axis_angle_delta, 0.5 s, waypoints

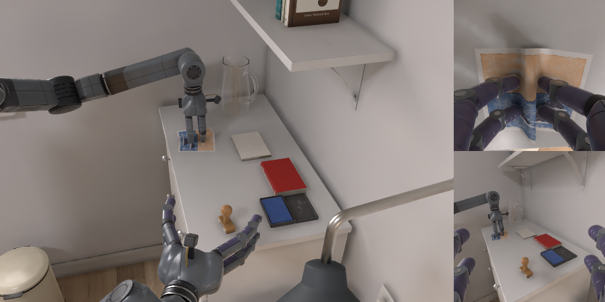R 606 -222 262, 47 88 -7, 88 -47 -4, 151, tips 22 -87 176, 22 87 176, -22 87 176, -22 -87 176. L 686 440 18, 0 0 -100, -9 -100 0, 21, tips 22 19 176, 22 -21 176, -22 -20 176, -22 21 176. Camera 495 -802 867, 19 78 -59, 97 -24 0

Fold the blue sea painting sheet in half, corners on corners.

right position: 0.0 0.0 0.0
left position: 0.0 -0.1 1.8; rotation: -0.05 1.00 -0.05 0.1; gripper: 2.0; thumb: 0.0 0.0 0.0; index: 0.0 0.2 0.0; middle: 0.0 0.1 0.0; ring: 0.0 -0.2 0.0
